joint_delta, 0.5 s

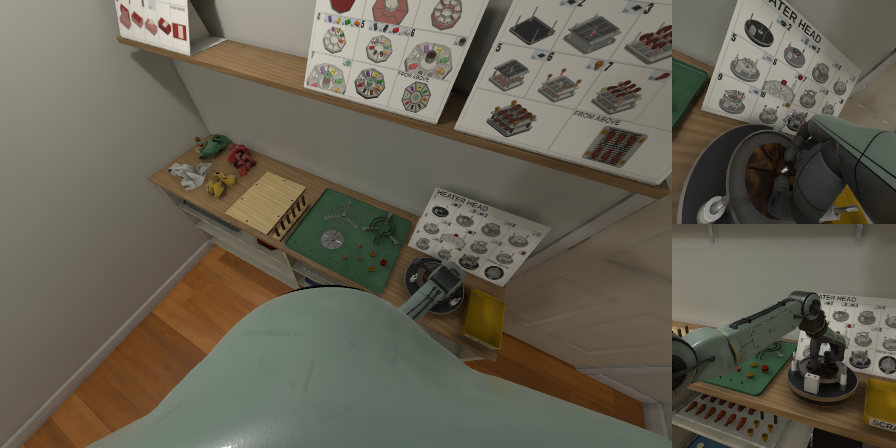R joints 57 4 97 -3 -64 5, 372 -441 946, 0 0 -100, 46 -89 0, 13, tips 22 33 129, 23 79 130, 8 52 89, -13 48 79. Torso joints 839. Base. Camera 101 -7 1807, 56 -5 -83, -10 -100 0

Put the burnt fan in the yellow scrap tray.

R500500497500504501493t500505500i501495500m500500500r500501500 B500500500
